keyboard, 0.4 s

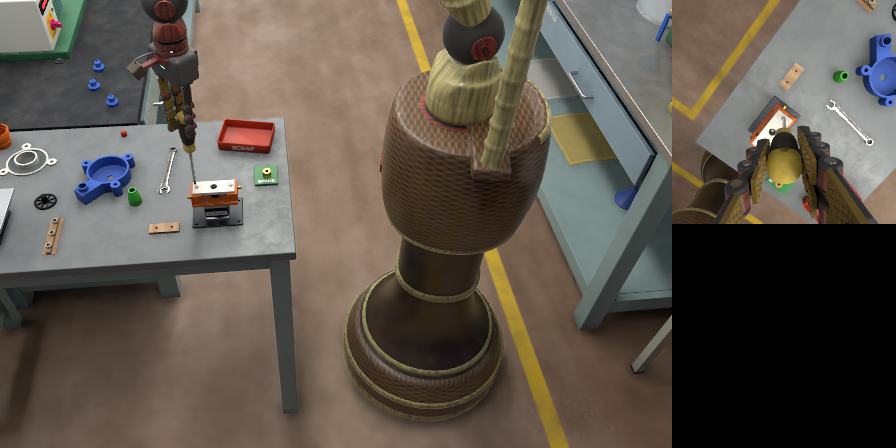R -303 844 1045, -3 100 -1, -73 -2 68, 31. Base. Camera 1974, 1 74 67, 100 -2 0

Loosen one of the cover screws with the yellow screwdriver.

> d2 f5 x30
